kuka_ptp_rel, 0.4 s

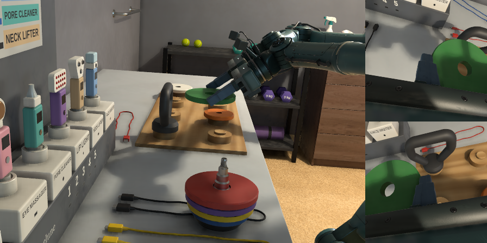R joints 90 21 -90 90 -140 74 76, 639 -50 178, 79 0 -62, 0 -100 0, 0. L joints 97 29 -99 94 -135 66 79, 641 101 178, 79 0 -62, 0 -100 0, 0. Torso joints 349. Base. Camera 703 1103 434, 1 -95 -30, -100 -3 6

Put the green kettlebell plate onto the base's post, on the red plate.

R: PTP_REL {A1 0.03, A2 -0.14, A3 0.01, A4 -0.17, A5 0.06, A6 0.02, A7 -0.07}
R: GRIP(0.3)
L: PTP_REL {A1 -0.03, A2 0.06, A3 0.00, A4 -0.03, A5 0.01, A6 -0.09, A7 -0.04}
SET_base({forward 0.7, left 0.7, turn_left 13.48})
